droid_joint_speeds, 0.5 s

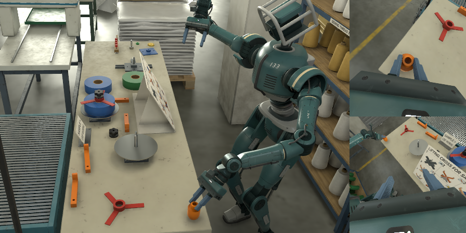R joints 107 71 -59 117 -68 85 12, 397 -228 439, 50 48 -73, 69 -73 -1, 78. L joints 65 47 -72 62 -123 39 27, 694 405 69, 70 4 -71, 7 -100 1, 29. Torso joints 401. Base. Camera 1289 1304 1139, -40 -74 -54, -90 44 6

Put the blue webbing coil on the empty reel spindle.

[0.00, 0.00, 0.00, 0.00, 0.00, 0.00, 0.00, 0.29, 0.08, 0.33, 0.08, 0.52, 0.40, 0.15, -0.45, 0.82, 0.000, 0.000, 0.000, 0.000]
